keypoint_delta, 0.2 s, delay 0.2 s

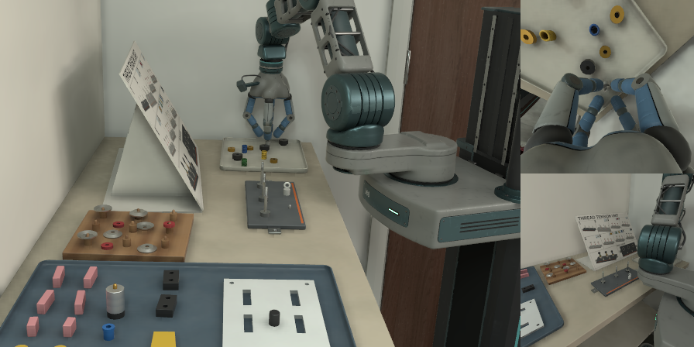R 40 460 1728, 0 100 5, 6 -5 100, 26, tips 0 -22 157, 22 0 157, 0 23 157, -22 0 157. Base. Camera 504, 1 32 95, 100 -4 0

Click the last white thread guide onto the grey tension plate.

R500511500500499505500499496t500499500i500500500m500500500r500500500 B500500500
